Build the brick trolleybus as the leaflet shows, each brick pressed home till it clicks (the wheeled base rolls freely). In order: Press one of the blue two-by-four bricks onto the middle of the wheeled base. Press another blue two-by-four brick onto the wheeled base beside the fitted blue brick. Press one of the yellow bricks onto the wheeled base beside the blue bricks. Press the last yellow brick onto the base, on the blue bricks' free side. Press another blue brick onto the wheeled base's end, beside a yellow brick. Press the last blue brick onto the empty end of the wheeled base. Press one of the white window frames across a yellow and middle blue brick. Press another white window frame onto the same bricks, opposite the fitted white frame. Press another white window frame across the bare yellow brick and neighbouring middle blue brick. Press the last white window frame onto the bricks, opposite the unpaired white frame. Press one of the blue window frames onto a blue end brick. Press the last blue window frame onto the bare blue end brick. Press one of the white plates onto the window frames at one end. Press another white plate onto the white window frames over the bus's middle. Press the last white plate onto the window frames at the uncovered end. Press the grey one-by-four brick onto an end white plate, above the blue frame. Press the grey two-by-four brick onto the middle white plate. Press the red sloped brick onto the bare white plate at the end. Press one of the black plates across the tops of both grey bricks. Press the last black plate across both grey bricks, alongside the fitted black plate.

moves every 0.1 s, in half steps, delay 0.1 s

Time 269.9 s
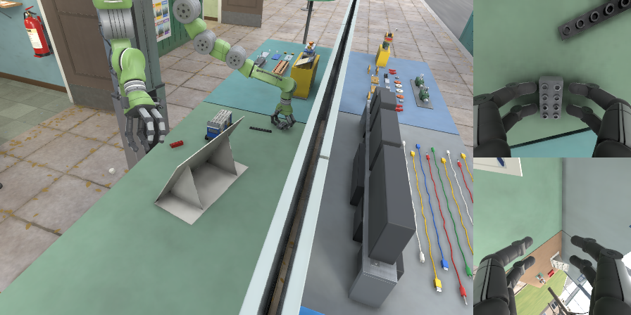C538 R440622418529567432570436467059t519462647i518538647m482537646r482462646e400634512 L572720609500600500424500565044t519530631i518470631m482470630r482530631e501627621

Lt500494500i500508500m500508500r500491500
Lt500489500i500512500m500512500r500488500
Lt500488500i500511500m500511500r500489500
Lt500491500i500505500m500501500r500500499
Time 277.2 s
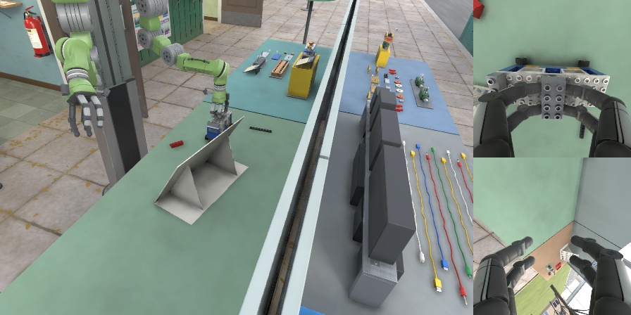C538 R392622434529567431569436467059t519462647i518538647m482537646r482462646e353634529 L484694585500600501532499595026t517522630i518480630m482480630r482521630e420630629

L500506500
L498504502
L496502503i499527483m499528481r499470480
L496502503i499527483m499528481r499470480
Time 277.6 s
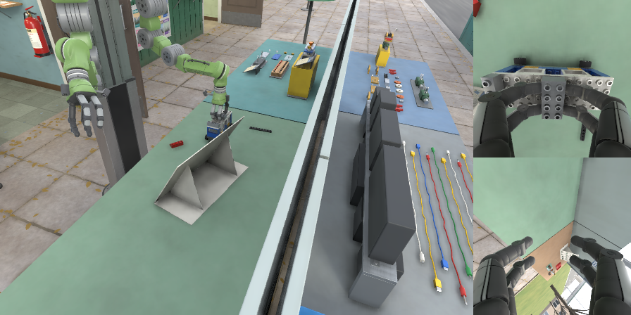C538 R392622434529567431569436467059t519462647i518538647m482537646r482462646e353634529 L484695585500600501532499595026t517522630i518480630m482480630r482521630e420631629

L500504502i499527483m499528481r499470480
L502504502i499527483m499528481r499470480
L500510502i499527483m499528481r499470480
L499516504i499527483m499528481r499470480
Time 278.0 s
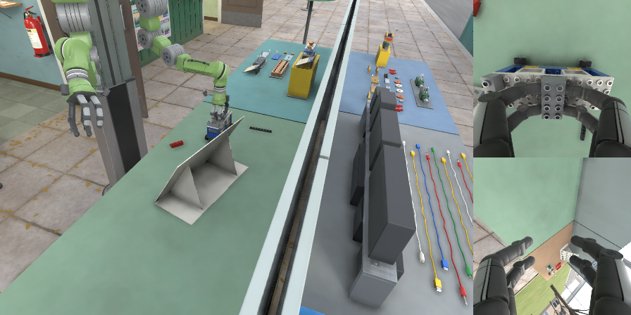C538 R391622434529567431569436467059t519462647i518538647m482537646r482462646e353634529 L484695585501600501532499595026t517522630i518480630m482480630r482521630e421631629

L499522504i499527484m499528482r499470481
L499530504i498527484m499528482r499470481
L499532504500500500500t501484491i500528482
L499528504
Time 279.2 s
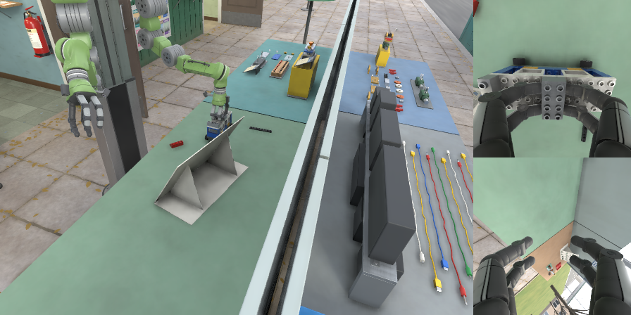C538 R392623434529567431569436466059t519462647i518538647m482537646r482462646e353634528 L484696585500600501533499594026t518523629i518480629m482480629r482522629e421631629

hold
L497500505
hold
hold
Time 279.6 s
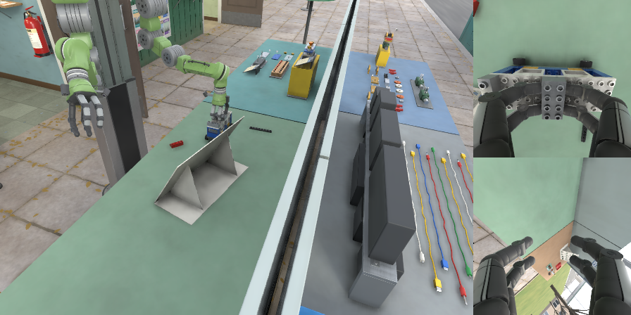C538 R392622434529567431569436467059t519462647i518538647m482537646r482462646e353634528 L484696585500600501533499595026t518523629i518480629m482480629r482522630e420632629

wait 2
Lt501488494i500521488m500521489r500477488
Lt500496499i500507498m500507498r500492498
Lt500501500i500500501m500500501r500500501
Lt500502500i500499500m500499500r500501500
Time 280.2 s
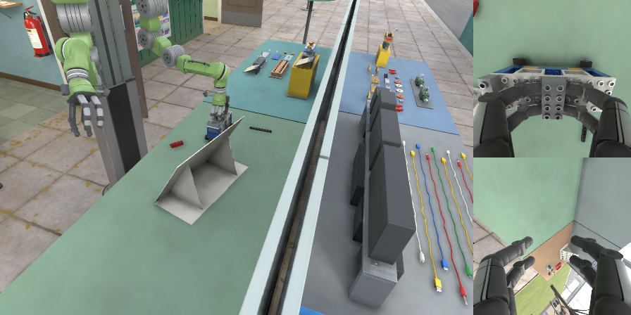C538 R392622434529567431569436467059t519462647i518538647m482537646r482462646e353634528 L484696585500600501533499595027t518523630i518480630m482480630r482522630e420632629

Lt500502500i500498500m500498500r500501500
Lt500502499i500498499m500498499r500502499
Lt499506501i500492500m500493500r500506500
Lt500505500i500492500m500493500r500506500
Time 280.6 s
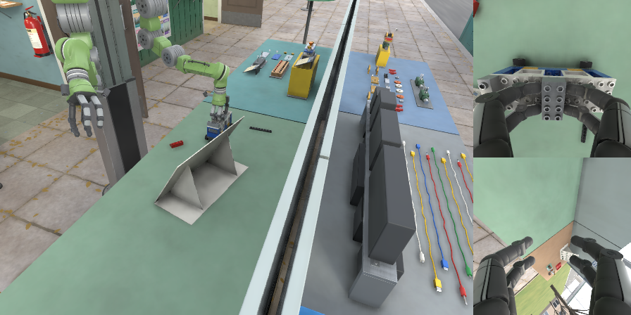C538 R392622434529567431569436466059t519462647i518538647m482537646r482462646e353634528 L484696585500600501532499595032t518526629i518478630m482477630r482525630e420632629

Lt500502501
Lr500501500
L500492502m500499501
L500466502
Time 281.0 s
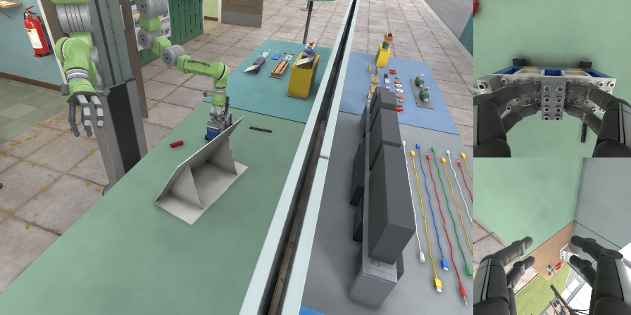C538 R392622434529567431569436467059t519462647i518538647m482537646r482462646e353634528 L484696585500600501533499595043t518529631i518470630m482471630r482530630e420632629

L496438501500496500500
L487416496500486500500
L474412491500470500500t500503501i500497502m500497501r500503502
L458434483500450500500t500507506i500492509m500491508r500509509e486472499
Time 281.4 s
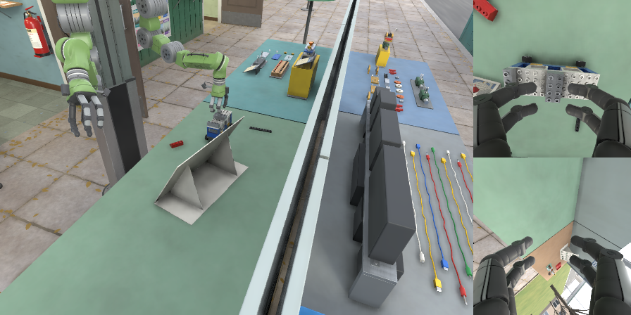C538 R392622434529567431569436467059t519462647i518538647m482537646r482462646e353634528 L481680584501600501522499598044t518530631i518470631m482470631r482530631e419625629

L447460475500434502500t500511513i500487516m500486516r500514516e479492498
Re502498498 L442478472500426502500t501516514i500488512m500488512r500512512e479508498
Re502496500 L440484473500424500500t501513509i500489507m500489507r500511507e478512500
Re500496500 L440490473500424500500e478510500
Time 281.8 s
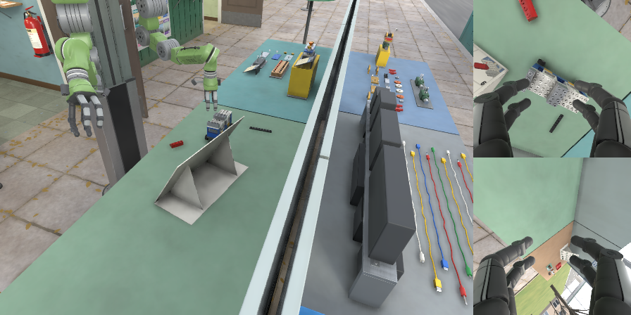C538 R392622434529567431569436466059t519462647i518538647m482537646r482462646e353634528 L471674579500600501477499597073t518545645i518456645m482455645r482544645e415624629

L440494475498424500500t500503500i500496501r500504501e478504502
Re500498500 L440496475498422502500e480506502
Re500498500 L440498475498422502500e484508499
L440502473500424500500e484504499
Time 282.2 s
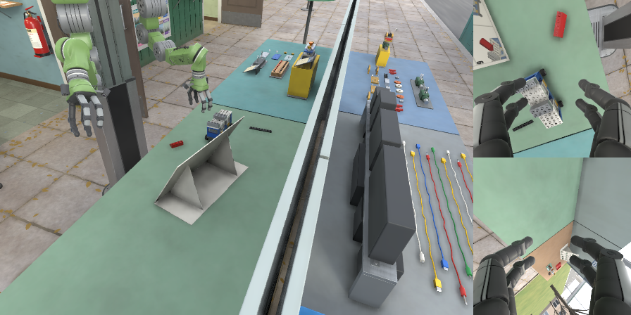C538 R392622434529567431569436466059t519462647i518538647m482537646r482462646e353633529 L458672572500600501428500569083t519549646i518450647m482450647r482550647e410626630

L440506473500424500500e484502499
L440514475498424500500e484502501
L443526476498426500500
L445538476498428500500
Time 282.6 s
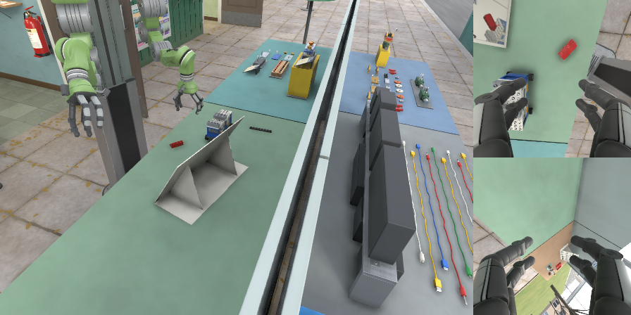C538 R392622434529567431569436466059t519462647i518538647m482537646r482462646e353633529 L445675566501600501402500520083t519549646i518450647m482450647r482550647e406627630

L447552477498432502500
L451562479498436500500
L454570480498442500500
L458572483498448500500
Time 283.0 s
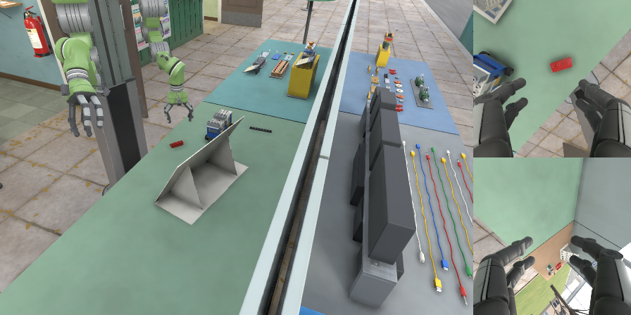C538 R392622434529567431569436466059t519462647i518538647m482537646r482462646e353633529 L434687561500600501405500470083t519549646i518450647m482450647r482550647e403628631

L467566486498458500500
L478554492498472500500
L487542498498484500500
L494522501
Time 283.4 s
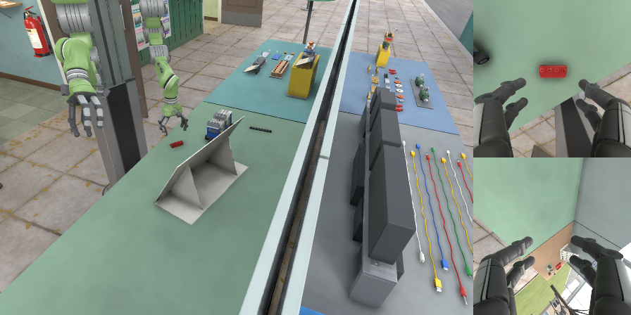C538 R392622434529567431569436466059t519462647i518538647m482537646r482462646e353633529 L427701558500600500417500444083t519550646i518450647m482450647r482550647e401633630

L498506502
Le502514498
hold
hold
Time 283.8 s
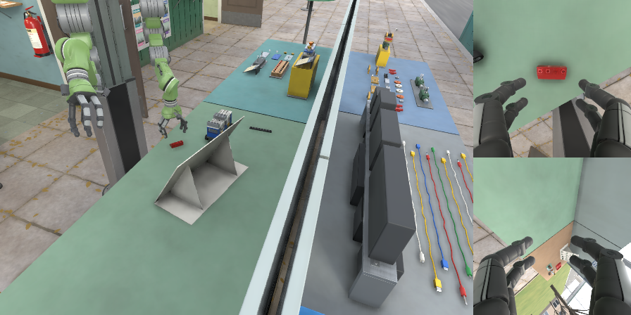C538 R392622434529567431569436466059t519462647i518538647m482537646r482462646e353633529 L427702557500600500417500444083t519550646i518450647m482450647r482550647e401634630

L502524502t500497500i500503500m500504500r500497500
L502548502t500495500i500506500m500506500r500495500
L502558502t500487499i500517499m500516499r500484499
L502554502t500499500i500503500m500504500r500497500
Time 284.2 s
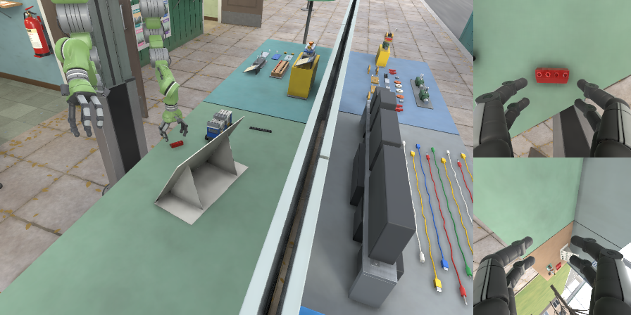C538 R392622434529567431569436466059t519462647i518538647m482537646r482462646e353633529 L428709557500600500417500444075t519546646i518454647m482455646r482546647e401635629

L500538502i500497500m500497500r500503500
L498520502500500498500
L498508502i500496500
Lm500498500
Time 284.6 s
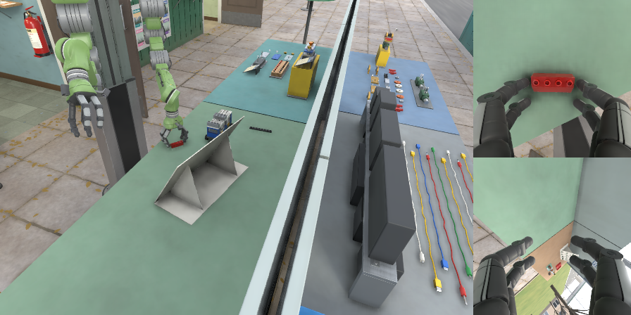C538 R392622434529567431569436466059t519462647i518538647m482537646r482462646e353633529 L428717557500600500417500444075t519546646i518455646m482455646r482546647e402638628

hold
Lt500497499i500503498m500503498r500497499
Lt500492492i500509490m500509490r500491491
Lt500489488i500513485m500513485r500488486
Lt500488486i500511487m500511487r500489486
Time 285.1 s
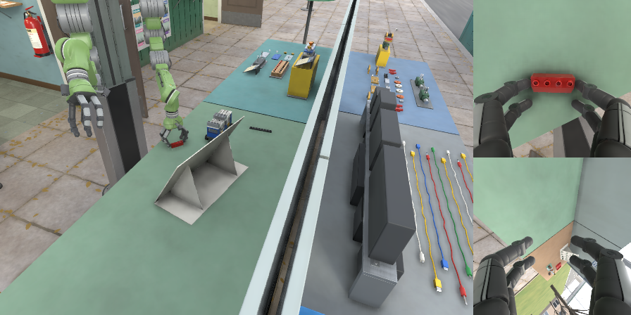C538 R392622434529567431569436466059t519462647i518538647m482537646r482462646e353633529 L428717557500600500417500444062t519540642i518462641m482462641r482539642e402638628

Lt500493496i500498503m500510493r500490492
Lt500499505i500500505m500505499r500495498
Lt500493505i500520494m500509498r500491499
Lt500482498i500537481m500519492r500480493
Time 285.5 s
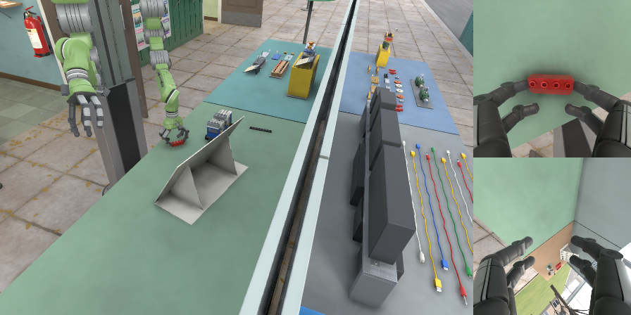C538 R392622434529567431569436466059t519462647i518538647m482537646r482462646e353633529 L428717557500600500417500444061t519537639i518460639m482473631r482528631e402638628

Lt500469489i500541475m500526485r500473486
L501490504t500466487i500535482m500520489r500479489
Re500498500 L501480504t500463482i500535479m500513493r500487491e500502502
L498462502t499466477i500536480m500508498r500493497
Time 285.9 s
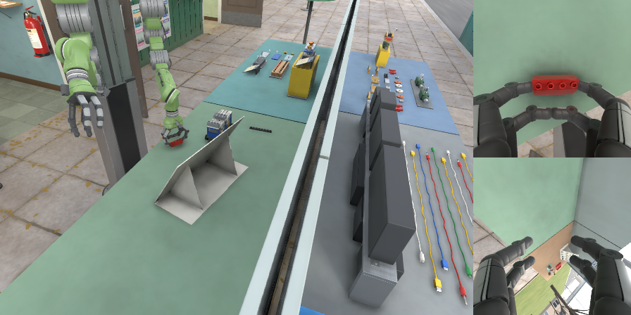C538 R392622434529567431569436466059t519462647i518538647m482537646r482462646e353633529 L428715557500600500417500444056t519540641i518468632m482493621r482506622e402638629

L498446502t499468476m500508497
L498440502
L498448502
L500470502t499471484r500492494
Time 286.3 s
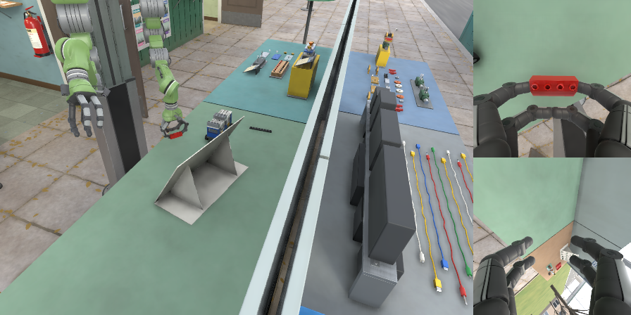C538 R392622434529567431569436466059t519462647i518538647m482537646r482462646e353633529 L428703557501600500417500444056t519537633i518465632m482494623r482507623e401635630

L500490502
hold
hold
hold
hold
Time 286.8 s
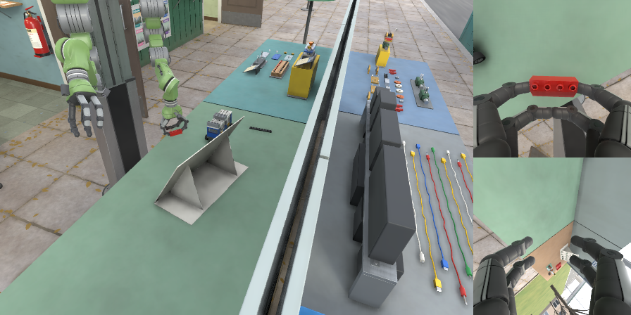C538 R392622434529567431569436466059t519462647i518538647m482537646r482462646e353633529 L428702557500600500417500444056t518538633i518465632m482494623r482507623e401634630

hold
L499498504
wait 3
L515478515500506500500
L532454529500514500500
L546436538500520500500
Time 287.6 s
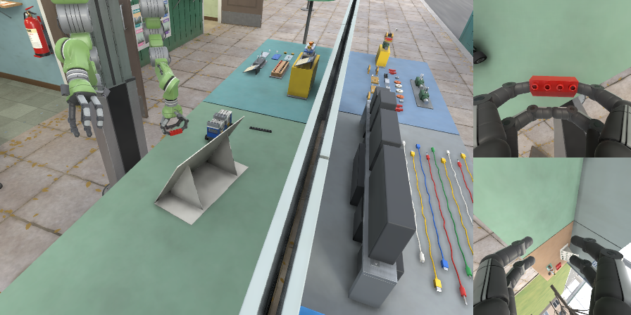C538 R392622434529567431569436466059t519462647i518538647m482537646r482462646e353633529 L430699559500600500415500447056t518538633i518465632m482494623r482507623e401633632

L556424547500524500500
Re500498500 L565424553500526500500e508484513
L572432558500528500500
L577448563500532500500
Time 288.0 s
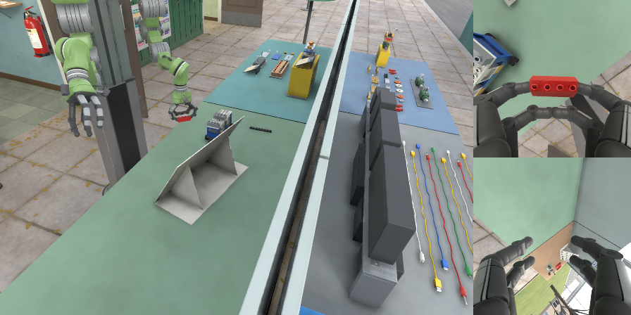C538 R392622434529567431569436467059t519462647i518538647m482537646r482462646e353633529 L443684569500600499407500463056t518538633i518465632m482494623r482507623e403629635

L582462566500536500500
L586480569502536500500
L589492571502536498500
L589502571500536498500
